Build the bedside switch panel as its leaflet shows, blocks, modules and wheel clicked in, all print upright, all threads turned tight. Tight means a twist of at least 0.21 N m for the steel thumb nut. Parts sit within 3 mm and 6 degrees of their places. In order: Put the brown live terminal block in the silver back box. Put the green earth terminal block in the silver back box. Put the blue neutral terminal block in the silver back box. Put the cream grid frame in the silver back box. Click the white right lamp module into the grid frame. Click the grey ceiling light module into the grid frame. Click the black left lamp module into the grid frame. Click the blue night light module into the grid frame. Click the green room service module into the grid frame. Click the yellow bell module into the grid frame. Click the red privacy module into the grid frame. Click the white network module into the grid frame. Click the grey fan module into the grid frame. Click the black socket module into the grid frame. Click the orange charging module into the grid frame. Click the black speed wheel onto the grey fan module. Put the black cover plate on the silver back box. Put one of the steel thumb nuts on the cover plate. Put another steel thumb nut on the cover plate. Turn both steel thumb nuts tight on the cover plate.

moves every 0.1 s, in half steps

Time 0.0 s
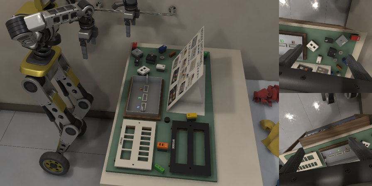C542 R443749595500600500522500598110e382694557 L490765666500600500521500598110e467721733

hold
hold
R500498494500502500500
R498498487501504499500
R498496479501508496500
R495496470501510496500e474506492
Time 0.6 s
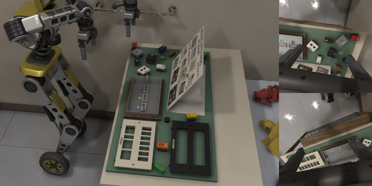C542 R443748593502600501525499597110e380696556 L490765666500600500521500598110e467721733

R494496463503512494500e467508490
R494496458504516493500e463516486
R491498452507518493500e460522484
R487500448507518493500e457528481
R484502445507518493500e456534479
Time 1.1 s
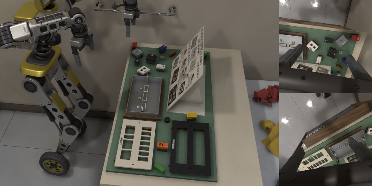C542 R441747580508600505539492592110e369701552 L490765666500600500521500598110e467721733

R484508445510518493500e456540479
R484516448513518493500e457546478
R484522451515518493500e460552478
R485528458517516494500e466560478
R490534465517512494500e474566478
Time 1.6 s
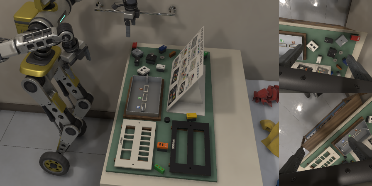C542 R436753566518597518553475581110e358715545 L490765666500600500521500598110e467721733

R494540475518508496500e483570478
R501546484518504496500e493572479
R508550497518502498500e505572480
R517552511518498498500e518574481
R524550521516492498500e528570483
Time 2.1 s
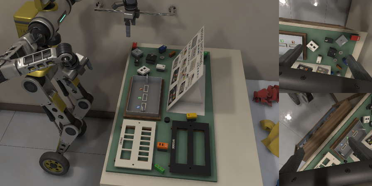C542 R439766564521591535553459574110e357736539 L490765666500600500521500598110e467720733

R530546532514488500500
R536544543510484501500e555558489 Le500502500
R539540552507480501500e564552492
R539530558503478500500e568536496
R538528562499476501500e572524501
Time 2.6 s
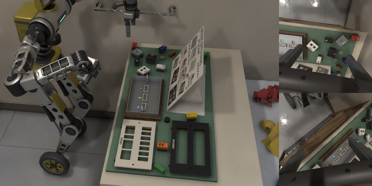C542 R447776576514588545542454578110e373750537 L490765666500600500521500598110e467721733

R538520562494474500500e576514505
R535516559492474500500e578502509
R530514558487476502500e574490510
R527510552483476500500e571480513
R525506546482476499500e565478516
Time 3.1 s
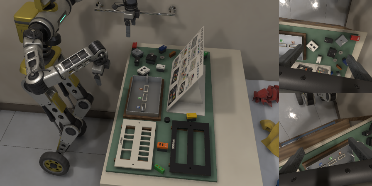C542 R457781594502594535519465592110e394750540 L490765666500600500521500598110e467721733

R520506539482478499500e558474518
R517506534479480499500e551466519 Le500500500
R516502527477484497500e547462521
R513500518477486497500e541466521
R511500511480486497500e536468521
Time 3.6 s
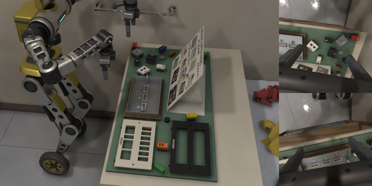C542 R462782602499599515502485599110e408741546 L490765666500600500521500598110e467720733

R511498508482488499500e527464518
R510498507484492499500e523472517
R507498504486494497500e517478514
R506498500489496497500e511478511
R503498500493496499500
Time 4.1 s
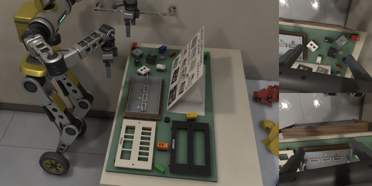C542 R464781603500600501495499600110e414733550 L490765666500600500521500598110e467721733

R503498500496498499500
hold
hold
hold
B500500495
B500500486
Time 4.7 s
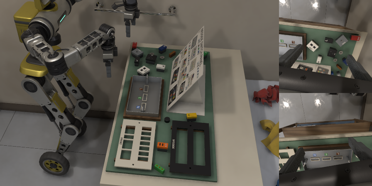C542 R464781602500600500495500600110e414733550 L490765665500600500522500598110e467721733

B500500475
B500500464
R499500499 L500500497 B500500455
B500500447
R499500499 B500500439
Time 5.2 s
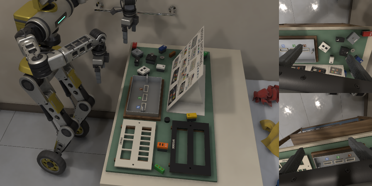C542 R453781590500600500510500600110e396733545 L488765648500600500536500593110e475721718

B500500433
L499500499 B500500428
B500500425
B500500423
B500500423
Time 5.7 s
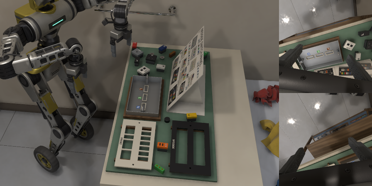C542 R428781570501600500537500593110e361733544 L478765616500600500560500580110e485721687

B500500424
B500500427
B500500432
B500500437
B500500444
